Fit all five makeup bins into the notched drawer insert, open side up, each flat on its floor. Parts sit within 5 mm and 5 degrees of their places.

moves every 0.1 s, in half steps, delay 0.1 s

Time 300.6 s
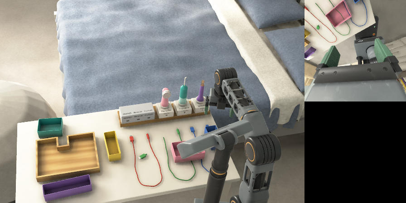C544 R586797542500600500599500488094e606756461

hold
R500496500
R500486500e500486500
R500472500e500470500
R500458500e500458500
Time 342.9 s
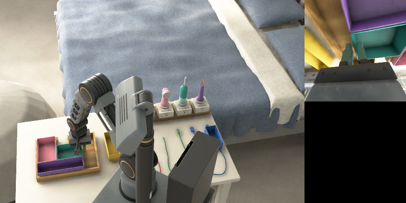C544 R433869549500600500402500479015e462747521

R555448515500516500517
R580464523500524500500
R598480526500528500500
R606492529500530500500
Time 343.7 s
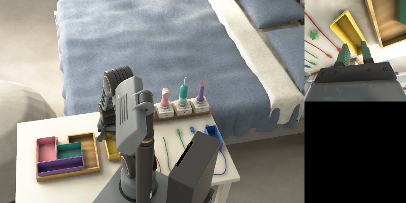C544 R469859559499600500401499514032e484736521

R610502531500532498500
R612502531500532500500
R610500531500530500500
R610500531500532498500
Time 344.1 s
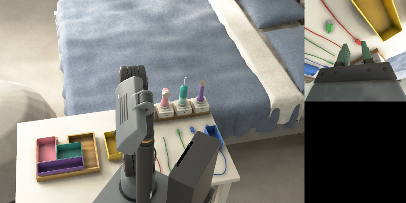C544 R492859565499600500407499537032e496736524

R610502531500532498500
R610502529500532498500
R610502531500530498500
R612502531500532498500
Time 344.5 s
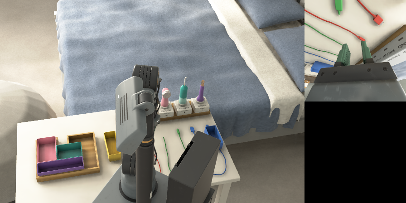C544 R515859571499600500418499557032e508738527

R612502531500532498500
R610502529500532498500
R608502531500530498500
R610502531500530498500
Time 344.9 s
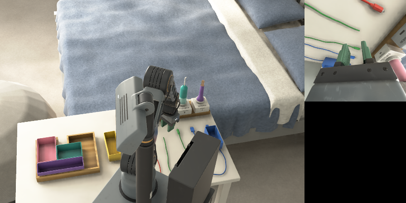C544 R538860577499600500433500574032e519742530

R610502531500532498500
R610502529500532498500
R610502531500532500500
R608502531500530500500
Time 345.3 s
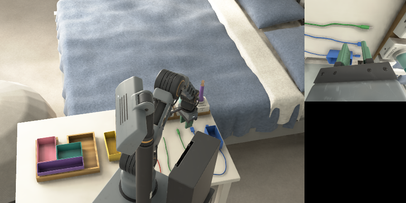C544 R562860584500600500452500588032e531749532

R606500529500530498500
R596500526500528498500
R584502523502524498500
R565502517502516500500
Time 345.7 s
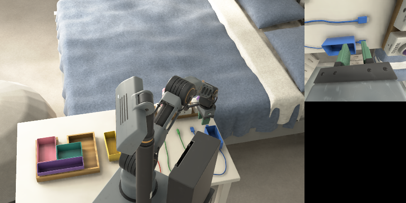C544 R585860590500600500473500596032e543762535

R547500514500510500500
R525500508
hold
hold
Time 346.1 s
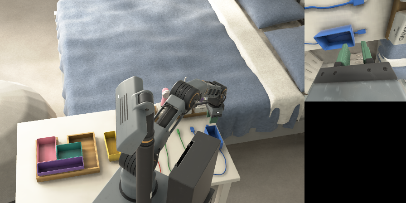C544 R592860592499600500478500597032e546767536

hold
hold
R499518494
R499536488
R501550486
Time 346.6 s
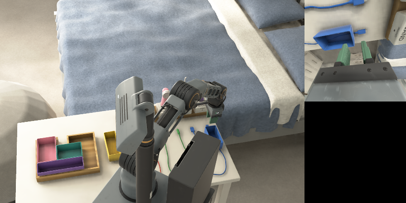C544 R591862591500600500477500597032e547768536

R501552490
R500544494
R500532498
R502516500
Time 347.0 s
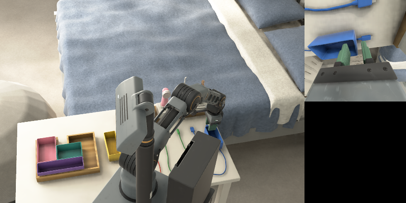C544 R592871589500600500477500597032e548772537

R500506500
hold
R498500500500500500468
hold
R500500500
hold
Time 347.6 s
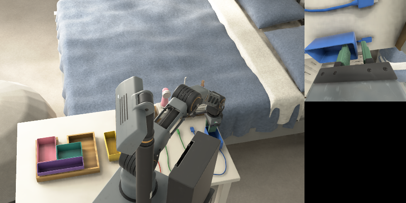C544 R592873589500600500477500597032e549773538

hold
hold
hold
hold
hold
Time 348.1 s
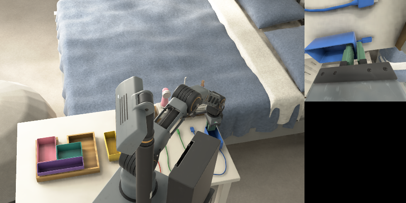C544 R592874589500600500477500597008e549773538

hold
hold
hold
R500480500
R498458500500502500500
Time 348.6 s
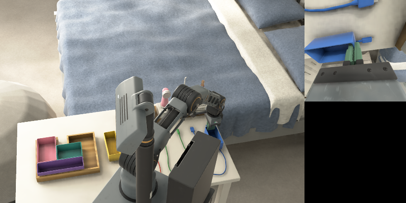C544 R592874589500600500477500597002e549773538

R490436499500510500500
R478426498502518500500
R454426496502524500500
R428434492500528500500
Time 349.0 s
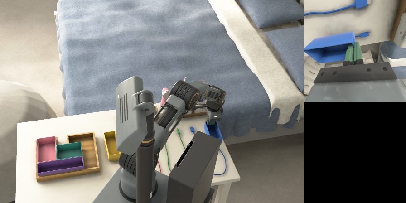C544 R590862589500600501484499599002e546764535

R408452490500532500500
R397472487500532500500
R391488487500532502500
R391496487502532502500
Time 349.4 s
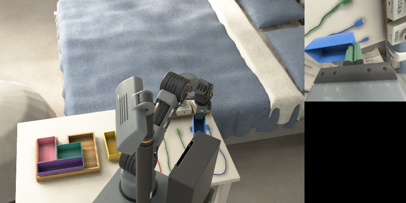C544 R569851587501600502509498600002e532748530

R391498487502532500500
R391498487500532500500
R391500489500532502500
R389500489502532502500
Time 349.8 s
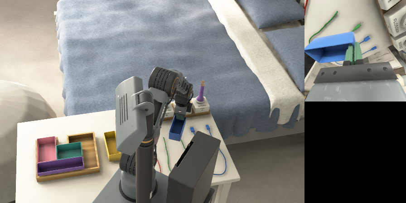C544 R549851584502600503530497595002e523742528

R391500487502530500500
R393500487502530500500
R393500487500532500500
R391500487500532500500
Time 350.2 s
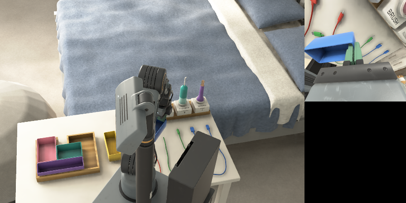C544 R526851582503600504551495586002e512738526

R389500489500532500500
R389500489502532502500
R393500487502530502500
R391500487500532500500
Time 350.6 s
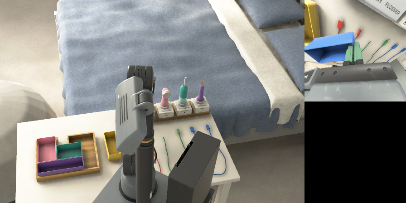C544 R503851579504600504570494571002e501736524

R389502487500532500500
R391502487500532500500
R393502487500532500500
R391504489500532500500
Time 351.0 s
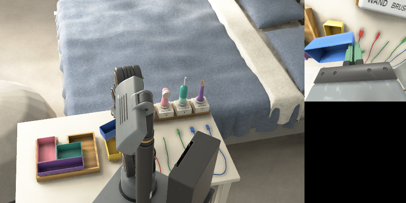C544 R480851576506600504585493553002e491736523

R393506489500530500500
R397506489500528500500
R411508489500526500500
R424510492500522500500
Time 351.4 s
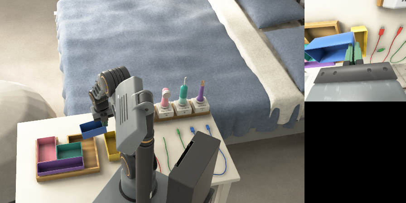C544 R455852573508600503595492530002e477740523

R446510496500514502500
R464510497
R482506499
R494504500500500500500
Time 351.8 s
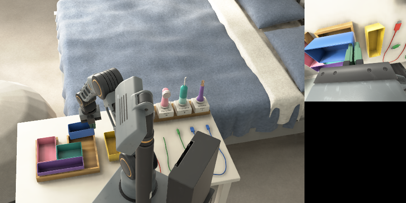C544 R445854572508600502597492522002e473742524

hold
hold
hold
R500500496
R500502494
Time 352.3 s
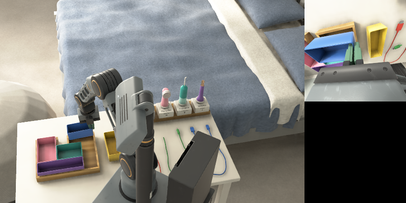C544 R444855572508600502597492522002e472743524

R499506494
R498508496
R500510498
R500510500
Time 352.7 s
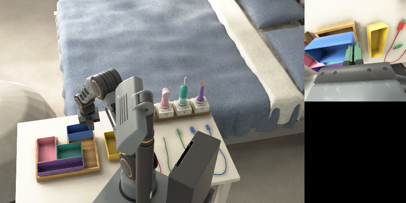C544 R444856570508600502597492521002e472743524

R500508498
R500506498
R500506496
R500506496500498500500
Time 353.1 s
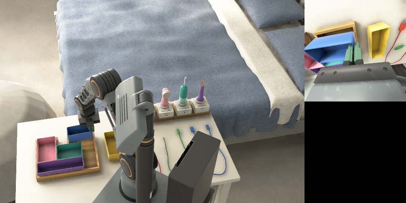C544 R444858570508600502597492522002e471744525

R500506498
R500506498
R500508500
R500510500
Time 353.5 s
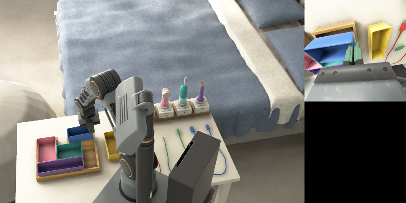C544 R444859570508600502597492522002e471745525

R500510500
R500510500
R502510500
R500508500
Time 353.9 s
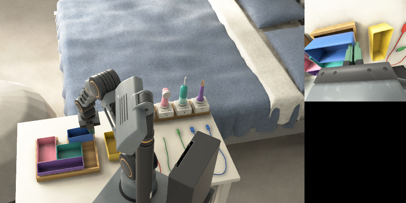C544 R444862570508600502597492522002e470746526

R498506500
R496506500
R498506500
R498504500
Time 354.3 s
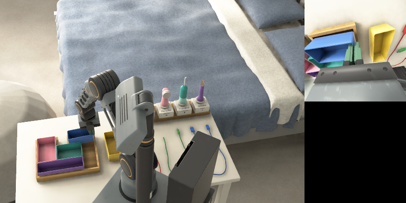C544 R444863570508600502597492522002e469747527

R498504500500500502500
R500506500500500504500
R502508500500500506500
R502508500500500506500
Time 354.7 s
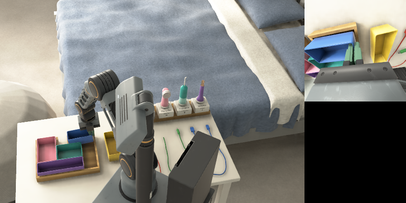C544 R444865570506600502597494522002e469747528

R502508500500500506500
R502510500498502506500
R502510500498500506500
R502510500500500506500
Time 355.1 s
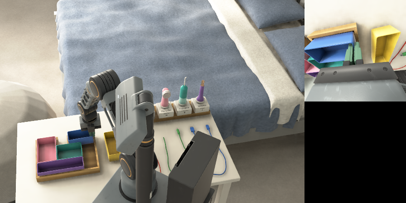C544 R444866570502600501597497522002e470748529

R502510500500500504500
R502510502
R500510504
R500510502
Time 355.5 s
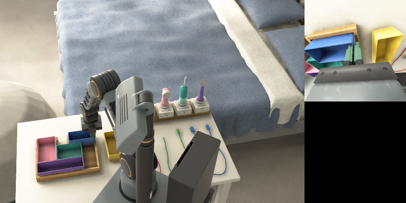C544 R445869570500600501597500522002e470750530

R502510500
R502510502
R500512502
R500510500
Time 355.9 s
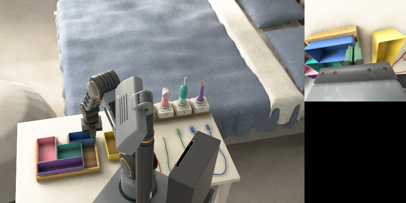C544 R445871570500600500598500522002e470751531

R500506500
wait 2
R502502500500500500515
R502502500500500500513
hold
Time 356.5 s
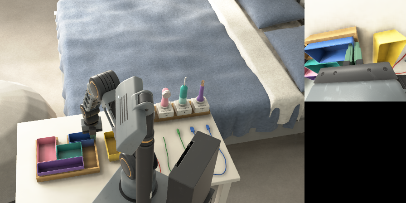C544 R445872570500600500598500522002e469752532

hold
hold
hold
hold
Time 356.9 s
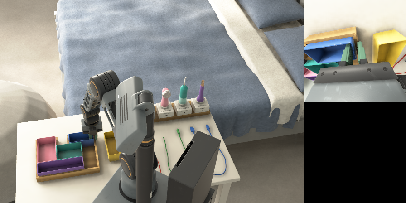C544 R445873570500600500598500522015e469752532

hold
R498476500
R504454498
R527444490
R554448482500498500517
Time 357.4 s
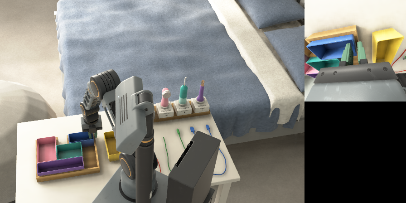C544 R445868570500600500598500522015e471749530

R580462475500496500500
R597482468500496500500
R597494468498496498500
R585498471498496498500
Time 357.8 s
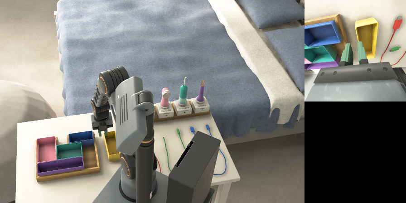C544 R463860564499600501597501524026e483738523

R566500477
R549502484
R527502490
hold
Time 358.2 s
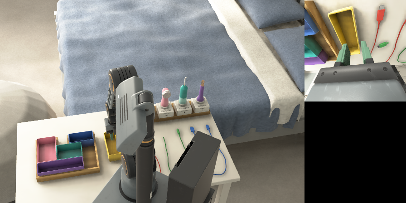C544 R475860560500600500597500526032e488736522

hold
hold
R500518502
R498538502
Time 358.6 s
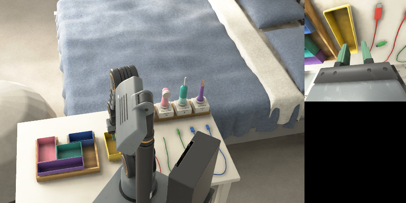C544 R476860559500600500597500526032e488736522

R498550502
R498550502
R498544500
R498532500
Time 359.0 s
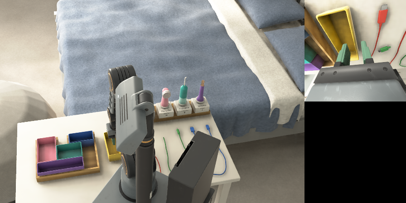C544 R476870560500600500597500526032e485743531

R500516500
hold
hold
R500500500500500500468
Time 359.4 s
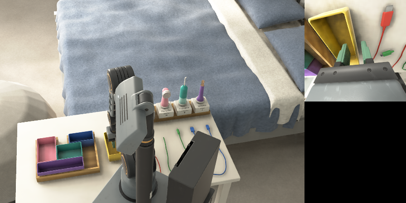C544 R476873560500600500597500526032e485745532

hold
hold
hold
hold
hold
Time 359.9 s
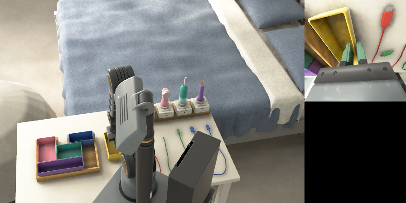C544 R476873560500600500597500526009e485745532

hold
hold
R500480500
R498460500
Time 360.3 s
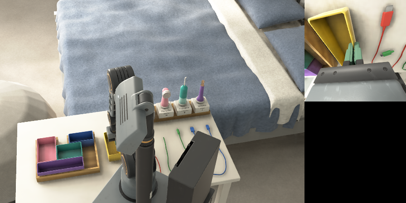C544 R476873560500600500597500526002e485744531

R494440496
R487428491500502500500
R466426477
R445438463500502500500
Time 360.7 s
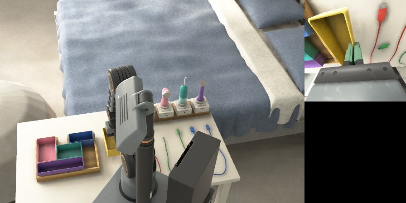C544 R474862559500600500597500525002e487737523

R428462454500504500500
R424486452
R428502454498502502500
R441510459498502502500
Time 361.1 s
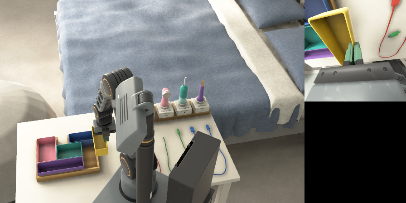C544 R459853549501600501597499523002e482732511

R458516472
R475520484
R489514493
hold
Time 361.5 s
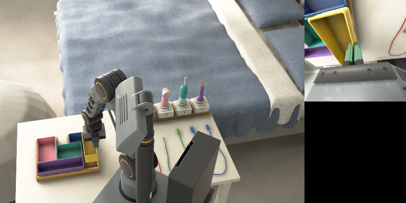C544 R451856544500600500597500522002e477733512

hold
hold
R500500500
R498504498
R496508498
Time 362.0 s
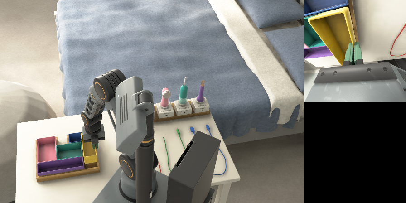C544 R451857543500600500597500522002e477734512

R498510498
R498510498
R500510500
R500510500
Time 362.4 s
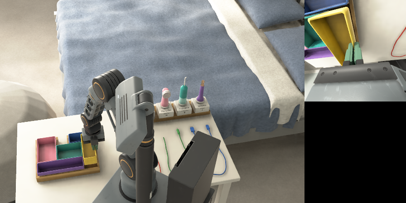C544 R451859543500600500597500522002e476734513

R500510502
R498510502
R496510502
R496510502
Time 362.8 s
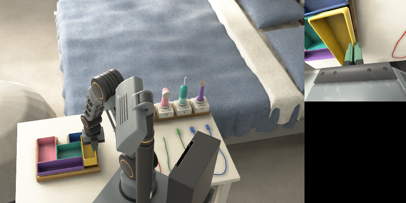C544 R450861543500600500597500522002e474736514

R498510502
R498510500
R498510500
R500508500
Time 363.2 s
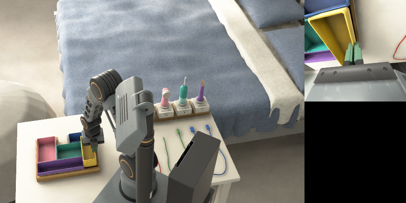C544 R450863544500600500597500522002e472738516

R500510500
R500510500
R500510500
R500510500
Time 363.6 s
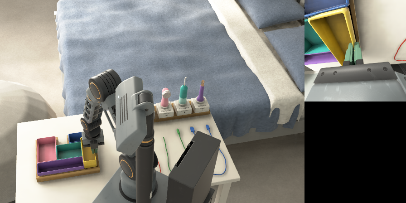C544 R450866544500600500597500522002e471739518

R500512500
R500510500
R500510500
R500510500
